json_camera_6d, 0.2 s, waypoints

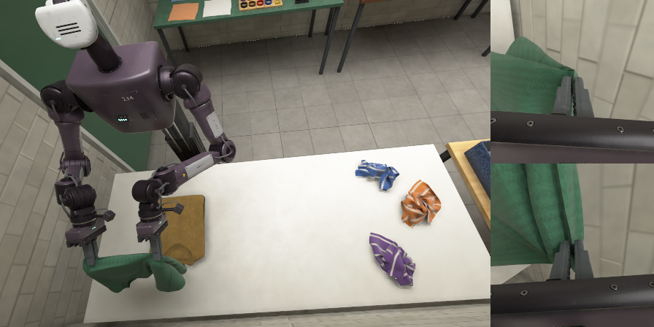R -484 307 733, 9 99 14, -4 14 -99, 6. L -274 288 723, 10 98 15, -4 15 -99, 3. Base. Camera 2014, -9 -45 -89
{"right": {"position": [-0.484, 0.307, 0.733], "rotation": [0.995, -0.087, -0.057, -0.044, 0.144, -0.989], "gripper": 0.006}, "left": {"position": [-0.274, 0.288, 0.723], "rotation": [0.995, -0.089, -0.051, -0.037, 0.149, -0.988], "gripper": 0.003}, "base": [0.000, 0.000, 0.000]}

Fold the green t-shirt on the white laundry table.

{"right": {"position": [-0.482, 0.307, 0.733], "rotation": [0.995, -0.085, -0.052, -0.040, 0.143, -0.989], "gripper": 0.004}, "left": {"position": [-0.272, 0.288, 0.723], "rotation": [0.995, -0.086, -0.057, -0.043, 0.156, -0.987], "gripper": 0.001}, "base": [0.000, 0.000, 0.000]}
